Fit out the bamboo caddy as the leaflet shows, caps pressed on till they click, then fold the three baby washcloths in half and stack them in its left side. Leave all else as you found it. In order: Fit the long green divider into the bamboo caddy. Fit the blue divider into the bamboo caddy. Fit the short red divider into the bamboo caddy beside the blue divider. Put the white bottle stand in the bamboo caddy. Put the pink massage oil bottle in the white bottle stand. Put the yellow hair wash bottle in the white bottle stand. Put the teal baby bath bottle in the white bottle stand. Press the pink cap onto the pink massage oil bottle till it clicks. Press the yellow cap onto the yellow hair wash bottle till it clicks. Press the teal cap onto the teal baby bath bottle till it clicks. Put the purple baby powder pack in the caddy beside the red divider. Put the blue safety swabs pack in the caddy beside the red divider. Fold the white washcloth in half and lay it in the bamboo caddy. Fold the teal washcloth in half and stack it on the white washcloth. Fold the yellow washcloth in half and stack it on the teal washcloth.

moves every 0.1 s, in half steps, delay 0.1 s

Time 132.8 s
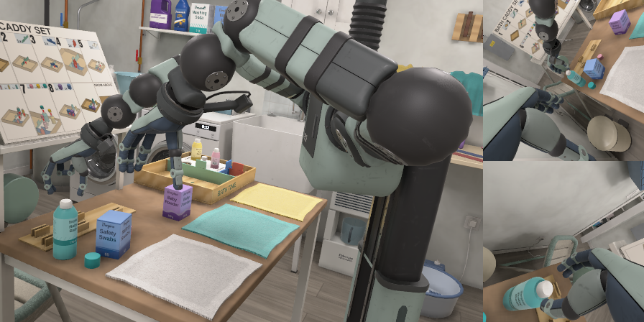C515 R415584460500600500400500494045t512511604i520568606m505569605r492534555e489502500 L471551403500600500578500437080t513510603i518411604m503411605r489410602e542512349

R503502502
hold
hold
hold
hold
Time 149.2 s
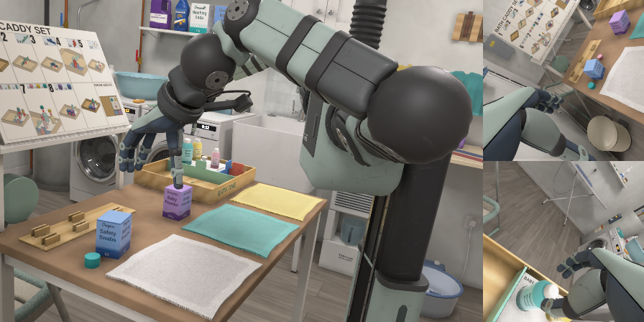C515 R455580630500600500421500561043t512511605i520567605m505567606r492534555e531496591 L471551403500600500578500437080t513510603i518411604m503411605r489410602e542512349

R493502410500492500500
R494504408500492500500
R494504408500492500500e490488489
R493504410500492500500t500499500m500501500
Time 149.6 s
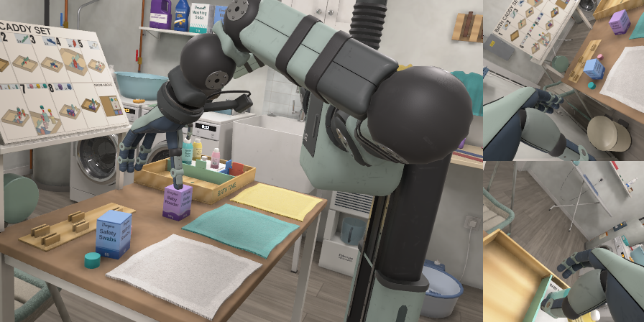C515 R453580610500600500417500556044t512511605i520568605m505567606r492534555e531490588 L471551403500600500578500437080t513510603i518411604m503411605r489410602e542512349

R493504410500490500500
R494504408500490500500
R494506408500492500500
R493506410500492500500
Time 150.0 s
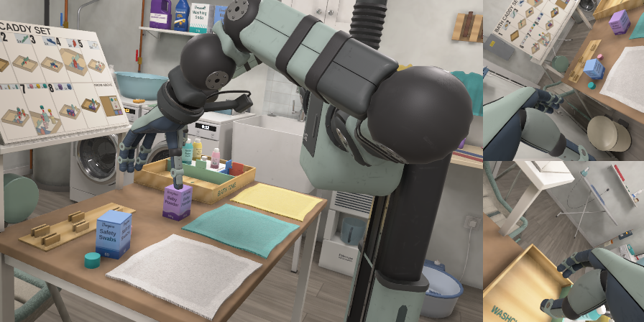C515 R452581590500600500414499550045t512511605i520568605m505568606r492534555e527487584 L471551403500600500578500437080t513510603i518411604m503411605r489410602e542512349

R493506410498490499500
R493506410497490501500
R493510410499492502500
R492512412500492500500e450498459
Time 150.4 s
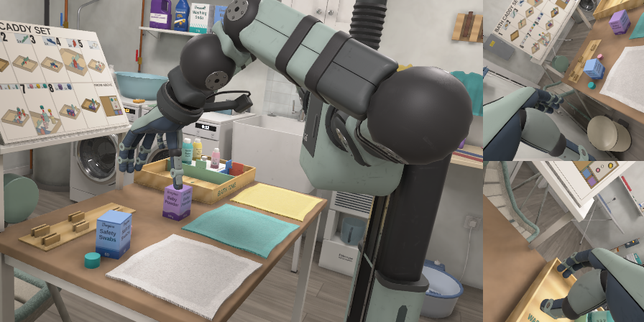C515 R450583570500600500410500544045t512511605i520568605m505568606r492534555e519484577 L471551403500600500578500437080t513510603i518411604m503411605r489410602e542512349

R491512413500492500500
R490514415500492500500
R491516413500492500500
R492516416500492500500
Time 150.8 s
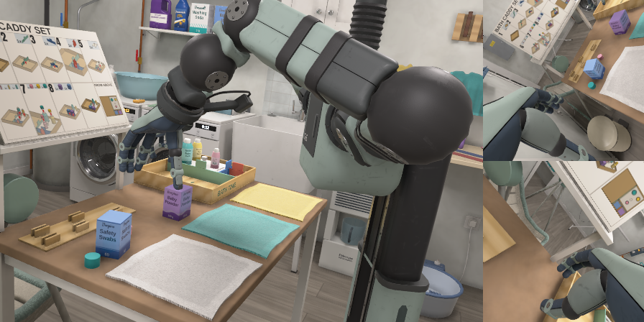C515 R447586551500600500408500539045t512511605i520568605m505568606r492534555e508484567 L471551403500600500578500437080t513510603i518411604m503411605r489410602e542512349

R491518418499492502500
R491518418499494502500
R491520418498494499500
R491520418498492499500
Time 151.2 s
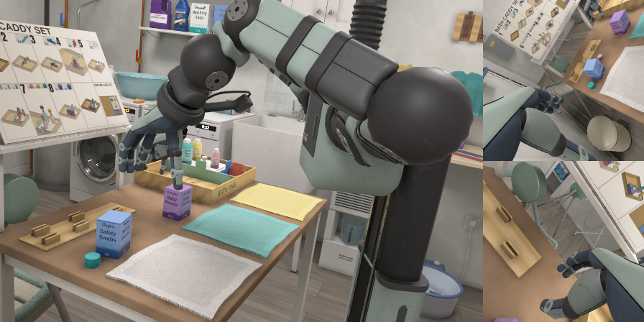C515 R445591533499600500406499534045t512511605i520568605m505568606r492534555e498485553 L471551403500600500578500437080t513510603i518411604m503411605r489410602e542512349

R491520418500492500500
R491520418500492500500
R491520418500492500500
R490520419499494502500e477530440
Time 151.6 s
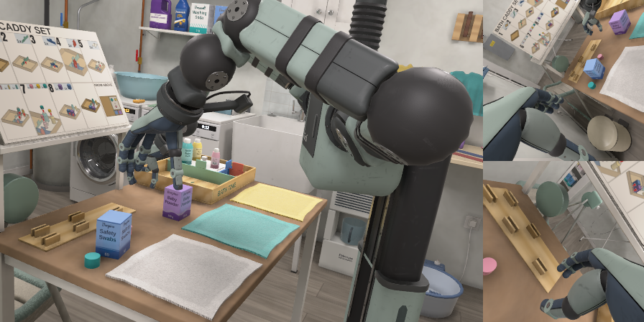C515 R442595514500600500404500529045t512511605i520568605m505568606r492534555e490489538 L471551403500600500578500437080t513510603i518411604m503411605r489410602e542512349

R490526427499494502500
R493532438500494500500
R495534457500496500500
R496534475
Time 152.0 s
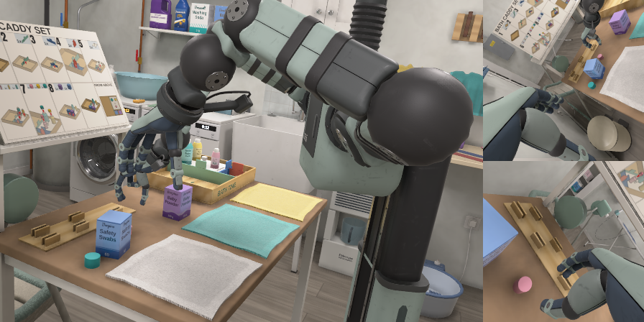C515 R440602499500600500403500524045t512511605i520568605m505568606r492534555e486496525 L471551403500600500578501437080t513510603i518411604m503411605r489410602e542512349

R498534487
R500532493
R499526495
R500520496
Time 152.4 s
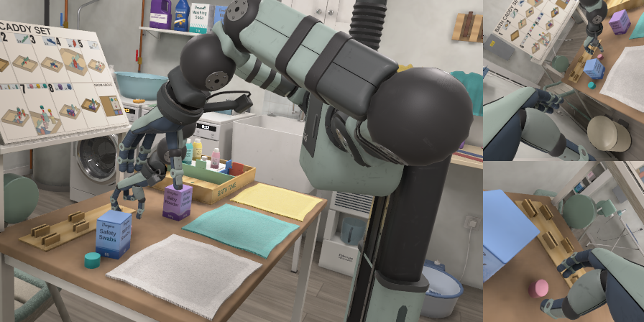C515 R439609496500600500403500524045t512511605i520568605m505568606r492534555e484503520 L471551403500600500578500437080t513510603i518411604m503411605r489410602e542512349

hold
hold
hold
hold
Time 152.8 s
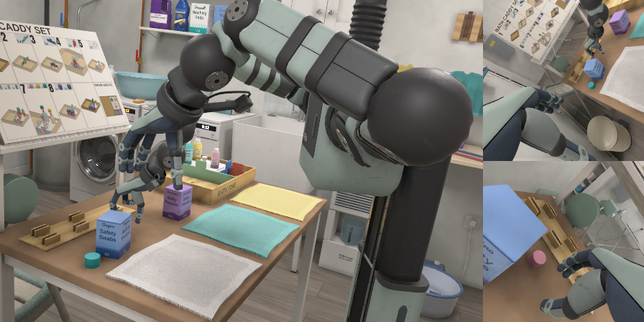C515 R439611495500600500403500524045t512511605i520568605m505568606r492534555e483505519 L471551403500600500578501437080t513510603i518411604m503411605r489410602e542512349

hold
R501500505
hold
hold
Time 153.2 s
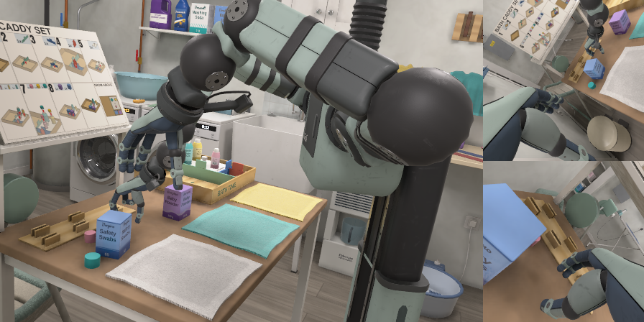C515 R439611496500600500403500524045t512511605i520568605m505568606r492534555e483505519 L471551403500600500578501437080t513510603i518411604m503411605r489410602e542512349

hold
R499498502500494500500
R496494502500490500500
R494492503500486500500
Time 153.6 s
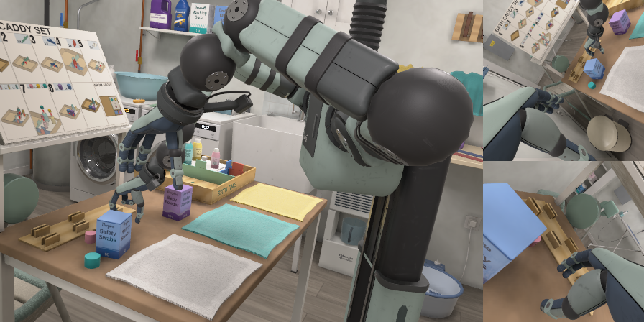C515 R439611496500600500402500521045t512511605i520568605m505568606r492534555e483505520 L471551403500600500578501437080t513510603i518411604m503411605r489410602e542512349

R492490502500482500500
R489488503499478502500
R487488502499476502500t501501500m500499500
R487488502500474500500i500499500
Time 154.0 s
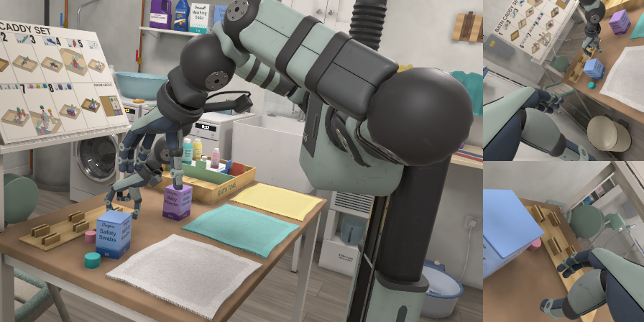C515 R436609496499600500400499507045t512511605i520568605m505568606r492534555e484503523 L471551403500600500578501437080t513510603i518411604m503411605r489410602e542512349

R488488500500474500500
R488488500500476500500t500501500
R489490498498476499500m500499500
R490492497498474499500
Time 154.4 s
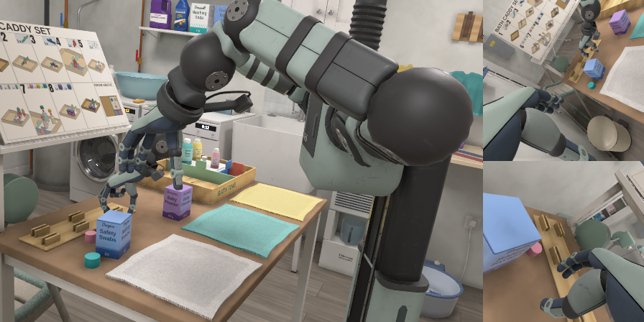C515 R433607495500600500401500488043t513511605i520567605m505567606r492534555e484500527 L471551403500600500578501437080t513510603i518411604m503411605r489410602e542512349

R489492496500474500500
R488492493500476500500
R490494489500476500500
R491496488500476500500
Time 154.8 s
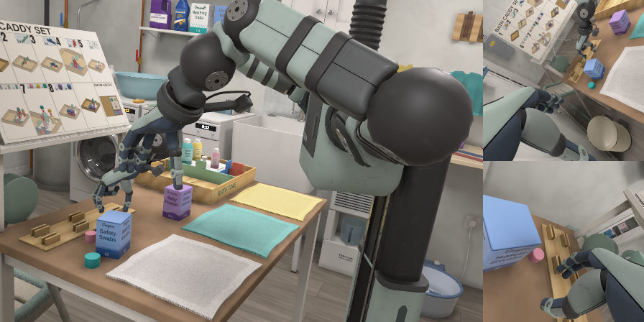C515 R430605494500600500405500470043t513512605i520567605m505567606r492534555e484500530 L471551403500600500578501437080t513510603i518411604m503411605r489410602e542512349

R491498488500476500500
R489498487500476500500
R490498485498474499500
R490498485497474501500
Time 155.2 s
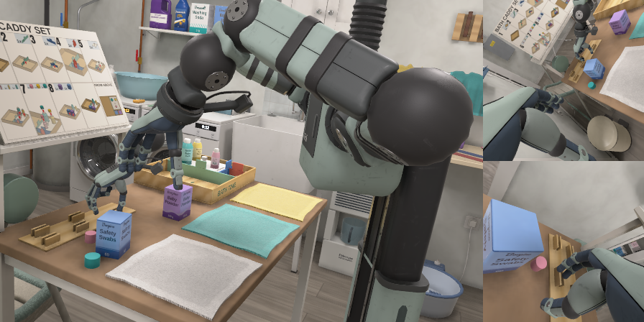C515 R428605490500600500412500452043t513512605i520567605m505567606r492534555e484501530 L471551403500600500578501437080t513510603i518411604m503411605r489410602e542512349

R492498486499476502500
R492500486500476500500
R490500485500476500500
R490500485500476500500
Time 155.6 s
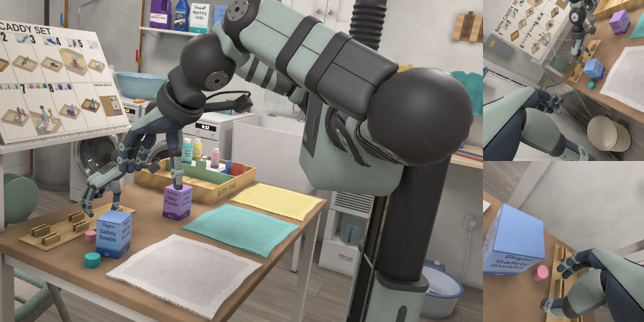C515 R426605487500600500423500437043t513512605i520567605m505567606r492534555e483504530 L471551403500600500578501437080t513510603i518411604m503411605r489410602e542512349

R492500486500476500500
R494504487500478500500
R494506490500482500500
R496510491498488499500
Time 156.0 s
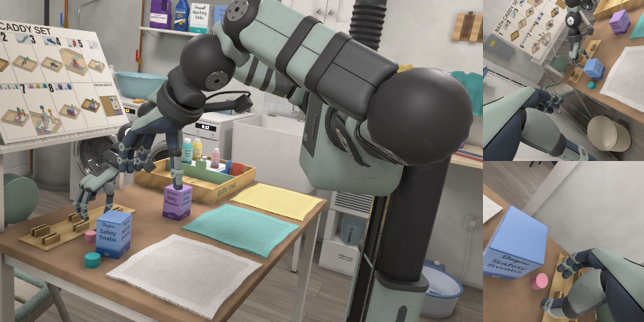C515 R423606483500600500435500424043t513512605i520567605m505567606r492534555e482507529 L471551403500600500578501437080t513510603i518411604m503411605r489410602e542512349

R497512489497494501500
R498514492499496502500
R499514495500496500500
R500510496
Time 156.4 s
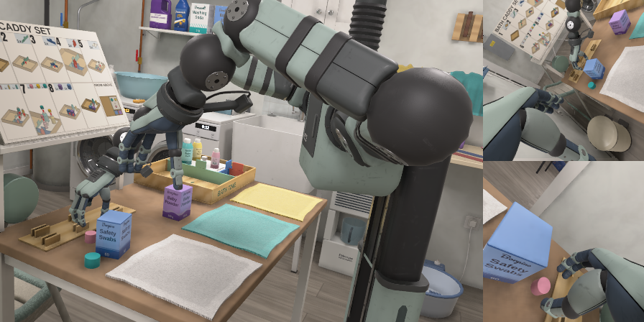C515 R422609481500600500439500421043t513512605i520567605m505567606r492534555e481512527 L471551403500600500578501437080t513510603i518411604m503411605r489410602e542512349

R502506497500498500500
R502502501
hold
hold
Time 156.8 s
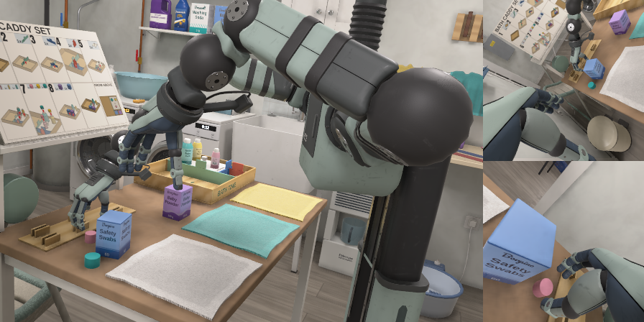C515 R422610480500600500440500420043t513512605i520567605m505567606r492534555e481514526 L471551403500600500578501437080t513510603i518411604m503411605r489410602e542512349

hold
R502502501
R501504498
R501508498
R503510499i500499500
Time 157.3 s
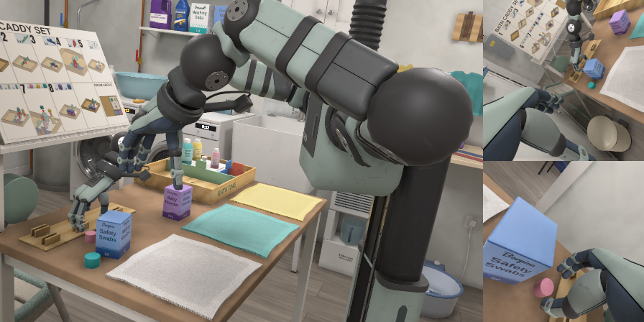C515 R422611480500600500440500420043t513512605i520567605m505567606r492534555e480515526 L471551403500600500578501437080t513510603i518411604m503411605r489410602e542512349

R503510499
R501512498t500501500i500499500m500499500
R502514501
R503514502t500501500i500499500
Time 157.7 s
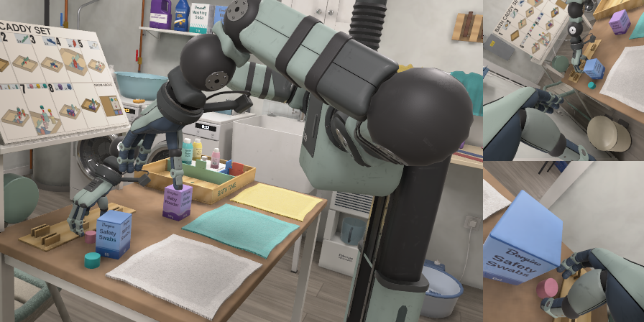C515 R422614479500600500440500420042t513512605i520566605m505566606r492534555e480517525 L471551403500600500578501437080t513510603i518411604m503411605r489410602e542512349

R502512501t500501500
R502510501
R503508502
R503506502
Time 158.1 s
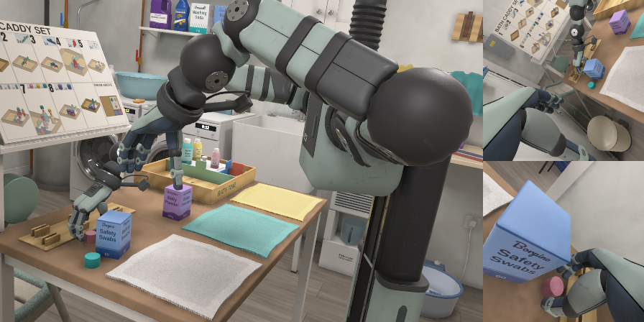C515 R422617479500600500440500420040t513513605i520566605m505566606r492534555e480520525 L471551403500600500578501437080t513510603i518411604m503411605r489410602e542512349

hold
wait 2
Rt500503500i500496500m500496500
Rt500505500i500495500m500494500
R501498503i500495500
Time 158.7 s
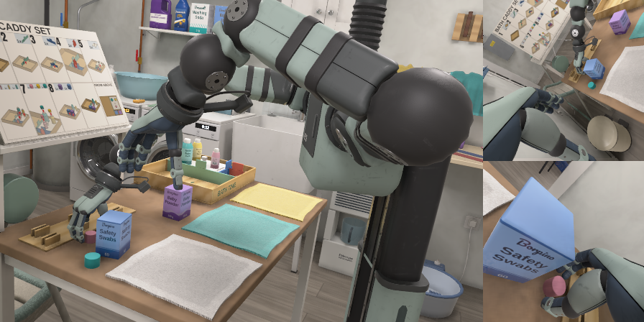C515 R422618479500600500440500420039t513513605i520565606m505565606r492534555e480521525 L471551403500600500578501437080t513510603i518411604m503411605r489410602e542512349

Rt500505500i500494500m500494500
Rt500504500i500494500m500494500
Rt500505500i500494500m500494500
Rt500505500i500494500m500494500
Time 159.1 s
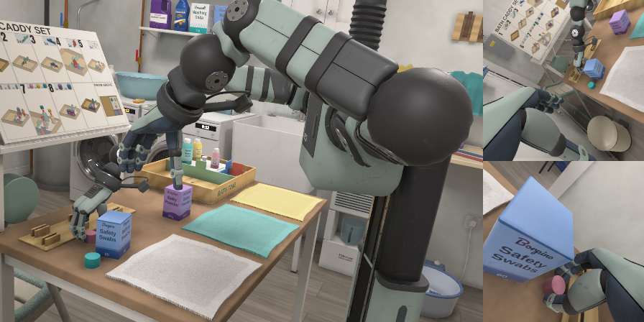C515 R422618480500600500440500420026t513519605i520557606m505557606r492534555e480521525 L471551403500600500578501437080t513510603i518411604m503411605r489410602e542512349

Rt500502500i500494500m500494500
Rt500506499i499497499m500497499
Rt501517495i498493497m500493496r500500498
Rt503528490i498489496m500490494
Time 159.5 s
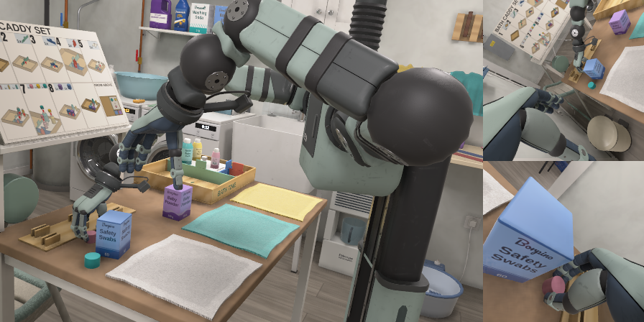C515 R422618480500600500440500420021t513520605i520553606m505553606r492534555e480521525 L471551403500600500578501437080t513510603i518411604m503411605r489410602e542512349

Rt503529488i498487495m499488494r500500497
Rt503529489i498485495m499486494
Rr500500498
Rt503527489i498484494r500500498
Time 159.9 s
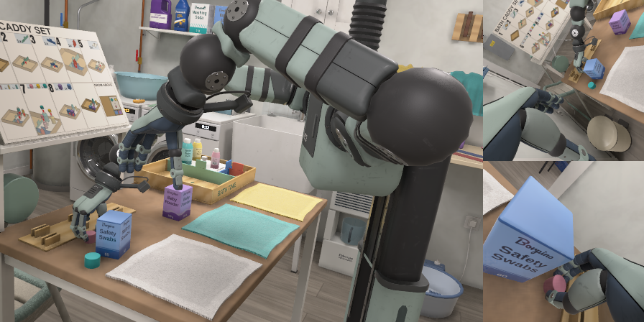C515 R422618480500600500440500420018t513523604i520554606m504553605r492534553e480521525 L471551403500600500578501437080t513510603i518411604m503411605r489410602e542512349

Rr500500498
hold
R503494502r500500498
R503486502
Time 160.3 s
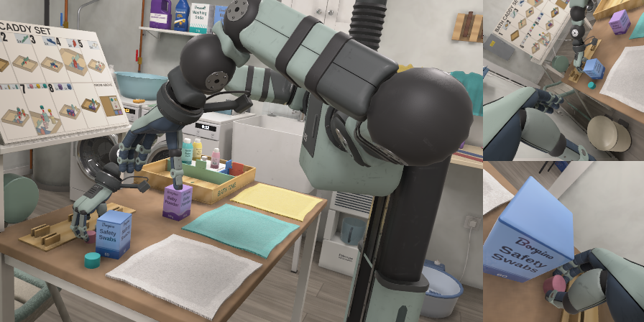C515 R422618480500600500440500420017t513523604i521553605m504553605r492534550e480521525 L471551403500600500578501437080t513510603i518411604m503411605r489410602e542512349

R501478503499502502500
R500472504r500501498
R501466505500502500500
R501460505
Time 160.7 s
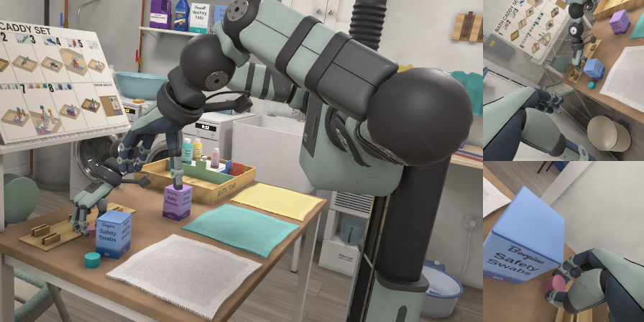C515 R422614480500600499439499421017t513523604i521553605m504553605r492534549e480517526 L471551403500600500578501437080t513510603i518411604m503411605r489410602e542512349

R501460505500502500500e506472510
R501460510500504500500r500501500e506472513
R505458519502508501500e507466516
R507454527500512500500e511458516
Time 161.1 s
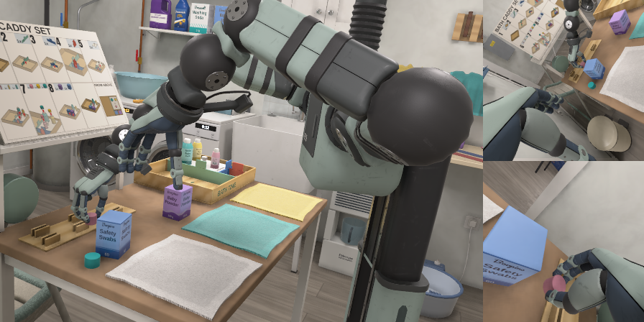C515 R421606481500600500438500422017t513523604i521553605m504553605r492535547e481510528 L471551403500600500578501437080t513510603i518411604m503411605r489410602e542512349

R510454538500518500500e516454521
R514456548500522500500
R517458554500524500500
R516460556500524500500
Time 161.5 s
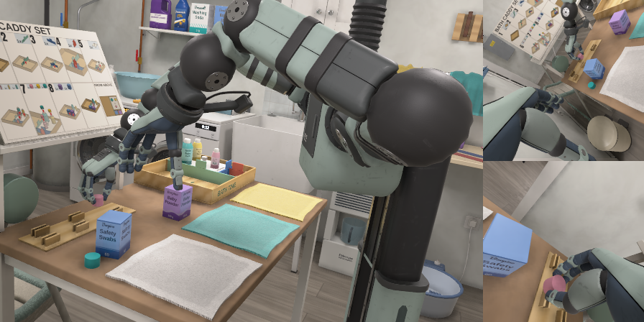C515 R423596488499600500428500430017t513523604i521553605m504553605r492536547e485499533 L471551403500600500578501437080t513510603i518411604m503411605r489410602e542512349

R516464556500524500500
R517466557500524500500
R521468559500524500500
R523472563501524498500
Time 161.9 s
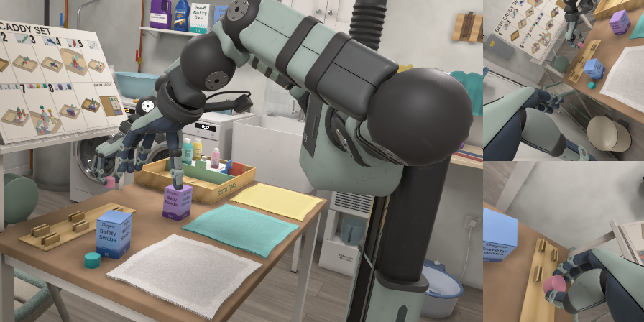C515 R426588500499600500417499445017t513523604i521553605m504553605r492536547e490490540 L471551403500600500578501437080t513510603i518411604m503411605r489410602e542512349

R526476569501524498500
R530482571500522500500
R532488575500522500500
R534492576500520500500
